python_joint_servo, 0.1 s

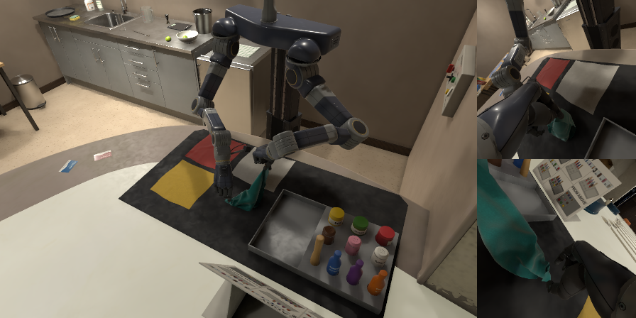R joints -10 42 -59 68 24 -56 19, 477 174 52, 2 2 -100, 69 73 2, 24, tips 15 20 124, 15 74 125, 7 44 74, -10 40 66, -21 39 59. L joints 77 63 -80 98 102 -101 -83, 352 273 184, -1 -1 -100, 28 96 -2, 0, tips 7 -51 122, 19 -37 120, 6 -46 63, -10 -43 56, -22 -42 51. Torso joints 791. Base. Camera 1011 797 989, -51 -53 -67, -69 72 -4
right.servo_j([-0.172, 0.739, -1.026, 1.181, 0.410, -0.970, 0.332])
right.gripper.move(0.024)
right.move_thumb(0.015, 0.020, 0.124)
right.move_index(0.015, 0.074, 0.125)
right.move_middle(0.007, 0.044, 0.074)
right.move_ring(-0.010, 0.040, 0.066)
right.move_little(-0.021, 0.039, 0.059)
left.servo_j([1.342, 1.092, -1.390, 1.703, 1.782, -1.759, -1.451])
left.gripper.move(0.000)
left.move_thumb(0.007, -0.051, 0.122)
left.move_index(0.019, -0.037, 0.120)
left.move_middle(0.006, -0.046, 0.063)
left.move_ring(-0.010, -0.043, 0.056)
left.move_little(-0.022, -0.042, 0.051)
torso.move(0.791)
base.move(0.000, 0.000, 0.000)

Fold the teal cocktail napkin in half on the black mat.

right.servo_j([-0.177, 0.723, -1.028, 1.154, 0.399, -0.935, 0.330])
right.move_thumb(0.014, 0.020, 0.124)
right.move_index(0.015, 0.073, 0.125)
right.move_middle(0.007, 0.044, 0.073)
right.move_ring(-0.010, 0.040, 0.065)
right.move_little(-0.022, 0.039, 0.059)
left.move_thumb(0.017, -0.067, 0.116)
left.move_index(0.021, -0.027, 0.114)
left.move_middle(0.006, -0.045, 0.063)
left.move_ring(-0.010, -0.044, 0.056)
